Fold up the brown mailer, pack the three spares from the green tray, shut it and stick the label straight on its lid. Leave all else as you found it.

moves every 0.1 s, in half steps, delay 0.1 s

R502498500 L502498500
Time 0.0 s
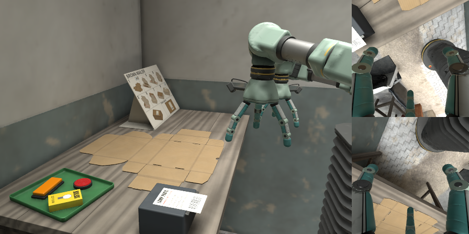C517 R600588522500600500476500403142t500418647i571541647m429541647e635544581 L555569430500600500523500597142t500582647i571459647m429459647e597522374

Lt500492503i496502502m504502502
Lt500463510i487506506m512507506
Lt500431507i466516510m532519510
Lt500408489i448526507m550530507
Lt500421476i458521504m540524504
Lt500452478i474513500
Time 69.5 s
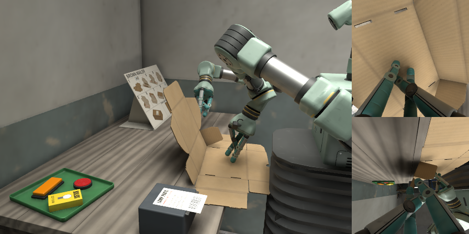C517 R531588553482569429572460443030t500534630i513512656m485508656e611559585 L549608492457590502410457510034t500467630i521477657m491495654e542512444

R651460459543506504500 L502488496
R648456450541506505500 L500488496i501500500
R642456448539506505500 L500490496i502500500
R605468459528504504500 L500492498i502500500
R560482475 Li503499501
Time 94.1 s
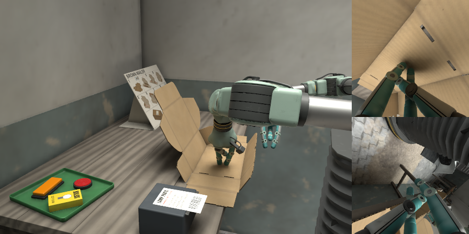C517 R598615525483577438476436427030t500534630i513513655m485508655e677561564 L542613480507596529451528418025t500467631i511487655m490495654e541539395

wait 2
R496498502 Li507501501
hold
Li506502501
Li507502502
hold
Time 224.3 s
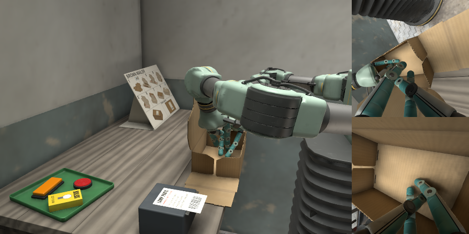C517 R546611499467587463551549571030t500534630i513512655m485508656e609556576 L537588463531589535477542412031t500467630i512488655m482490657e544538377

R502530500e498502494 Le498486500
R502528498i512515503m500509500e498504494 L498498500e498488500
Rm502508501
R504528498i511515503m501508501
Ri514516502
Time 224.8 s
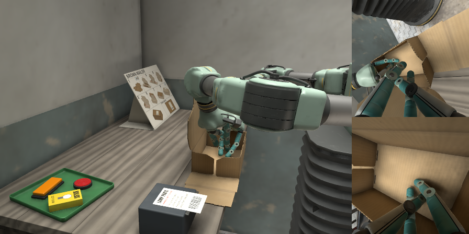C517 R546611499467587463551549571030t500534630i511512655m483509655e609553575 L537588463531589535477542412031t500467630i512488655m482490657e544534377

Ri515516502
hold
Ri513516502m500507501
Ri512515503
Ri511515503m500507501
R500528498i510515503m500507501 L498500498 B499499501
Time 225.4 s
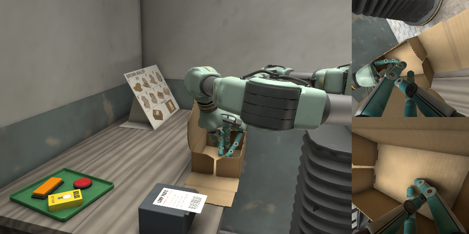C517 R546611499467587463551549571030t500534630i513512655m485509655e609553575 L537588463531589535477542412031t500467630i512488655m482490657e544535377

R498528496i512516502 L496500498 B498497502
R496530494m499507501 L492500497 B497495502
R493530493500502496500 L490498495500502500500 B497494503
R491528491 L485498493 B496492504
R489528489i510516502 L483498491500504500500 B495490505
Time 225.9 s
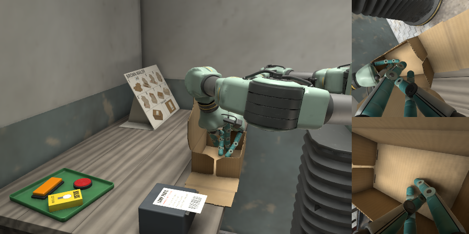C517 R546611499468587463551549571029t500534630i513511655m485508655e609553576 L537588463531588535478542412031t500467630i512488655m482490657e546535377

R487528487500502496500i511516502 L481500492 B494489505
R485528489500504496500i510516502 L479498492 B493488506
R483528487m498508501 L477500490500504500500 B493487506
R483528485500504496500i509516502 L475500488 B492486507
R483528485500504496500i508516502 L473500488500504500500 B492486507
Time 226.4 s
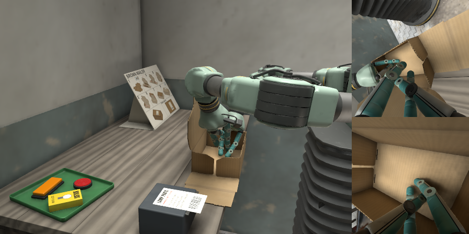C517 R546612499468587463551549571029t500534630i513511655m485508655e607553577 L537588463531588535478543412031t500467630i512488655m482490657e551534380

R481528486500504496500i507516502 L471500486500504500500 B491485508
R481528484500504496500 L471498486 B492485508
R481528484500504496500i506516502 L471498486500504500500 B491484508
R481528484500506496500i505515502m498509502 L471498486500504500500 B492484508
R481528484i506516502 L471500486 B491484508
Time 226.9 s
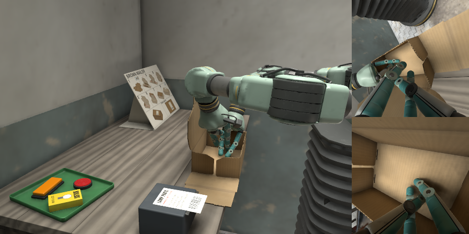C517 R546612499468587463551549571028t500534630i512511655m485508655e606554578 L537588463531588535478543412031t500467630i512488655m482490657e559534384

R483528483500504496500 L473498486500504502500 B492485508
R483528483500504496500 L473500486 B492486507
R485528485i506517501m497509501 L475498486500504500500 B493487507
R485528485500504496500m496509501 L475500488 B493487506
R485528485i507517501 L479500490500504500500 B493488506
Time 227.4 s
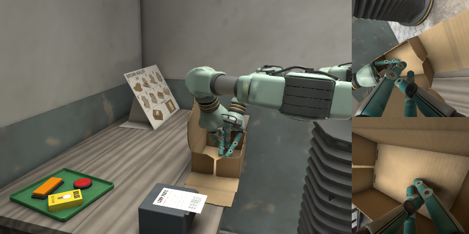C517 R546611499468587463551549571028t500534630i512511655m485508655e605554578 L537588463531588535478543412031t500467630i512488655m482490657e566534390

R487528487i507518502 L481500492 B494490505
R491528489500502496500 L485498491 B495491505
R493528489i506518502m497509502 L485498491500502500500 B496493504
R495528492500502496500i507518502 L487500493 B497494503
R498530494500502496500 L492500497 B498496502
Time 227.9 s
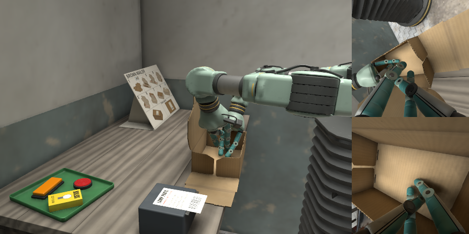C517 R546611499468587463551549571029t500534630i511512655m485509656e605554578 L537588463531588535477543412031t500467630i512488655m482490657e570534394

Ri506516501 L494500497
R502530498i509517501m495508501
Rm494508501
hold
Rm496507501
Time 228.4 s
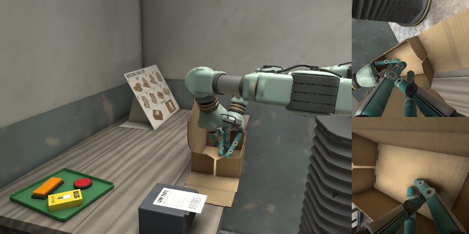C517 R546611499468587463551549571030t500534630i512513655m485509656e605554578 L537588463531588535477543412031t500467630i512488655m482490657e571534396

Ri507516502
Ri506515502m496506502
Ri507515502m496505502
Ri509516502
Ri510517501m495506501
Ri510516501m499503500
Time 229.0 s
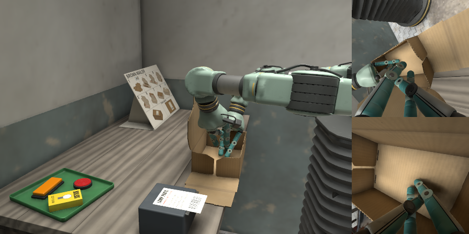C517 R546611499468587463551549571029t500534630i511512655m485509656e605554578 L536588463531588535477543412031t500467630i512488655m482490657e571534396

Ri512517502m495505501
Ri512516502
Rm493505501
R500500500500500500500 L504500496504506504500
Ri513516502 L511502487517520517500
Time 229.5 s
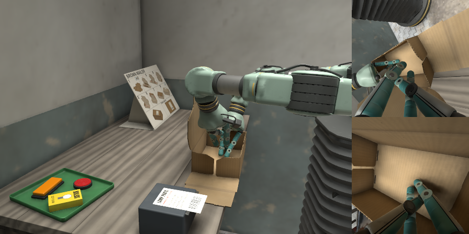C517 R546611499467587463551549571028t500534630i510512655m486508656e605554578 L536588463531588535477543412031t500467630i512488655m482490657e571534396

Rm493505501 L520504480531536530500
Ri514515502m498500500 L526504476540548541500
Rm499498500 L526502476542552547500
Ri516513502m500498499 L524502476542552549500
Ri516512502m500499499 L524504476540552551500
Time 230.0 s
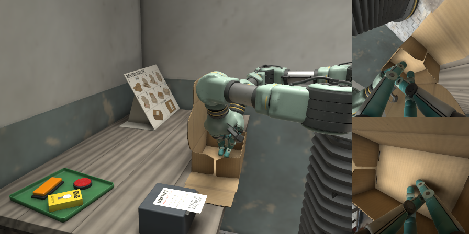C517 R546611498467587463550549571031t500534630i512517656m487507655e604553578 L540589459522585547445551434031t500467630i512488655m482490657e575538382

Ri515511502m498501500 L526504474539550553500
Ri515510501m501500499 L528506472537550557500
Ri515509501m494503501 L528510472535548559500
Ri512507501 L530512471533546561500
Ri509505502 L530516471531546562500
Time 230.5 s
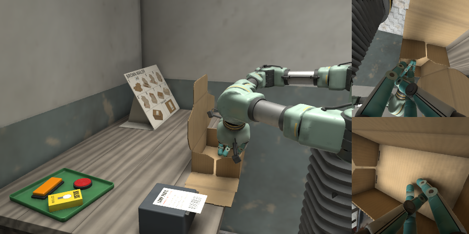C517 R546611499467587463551549571028t500534630i515517656m492504654e605553578 L544591454510577563410534472031t500467630i512488655m482490657e585546365

Ri509505502 L532518471531544564500
Ri509505502 L532520471530542566500
Ri510505501 L534524471528540568500
Ri509504501 L536526471526538570500
L536530471524536572500
